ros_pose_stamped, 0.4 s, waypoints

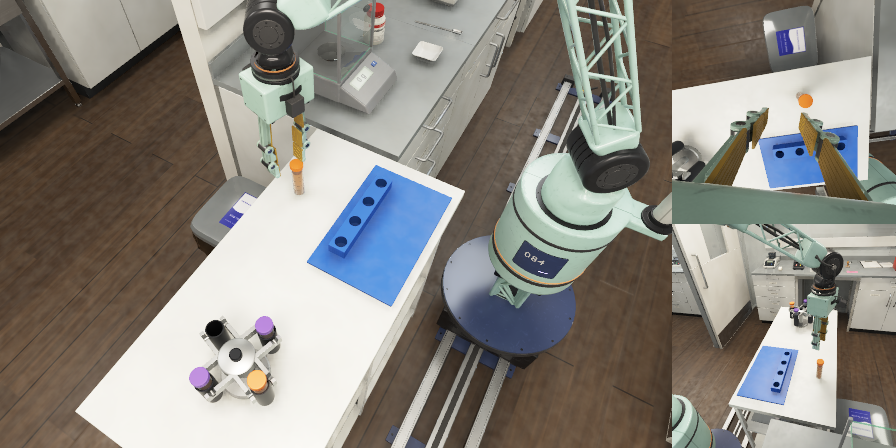R 436 -629 194, 2 0 -100, -96 30 -2, 62. Base. Camera 992 -169 982, -48 -28 -83, -51 86 0
pose: {position: {x: 0.4362, y: -0.6286, z: 0.1943}, orientation: {x: -0.594, y: 0.805, z: -0.005, w: 0.007}}
gripper: {position: 0.0619}
base: {forward: 0.0000, left: 0.0000, turn_left: 0.000}

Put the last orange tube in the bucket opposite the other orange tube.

pose: {position: {x: 0.3846, y: -0.6431, z: 0.1712}, orientation: {x: -0.593, y: 0.805, z: -0.001, w: -0.001}}
base: {forward: -0.0001, left: 0.0000, turn_left: 0.000}
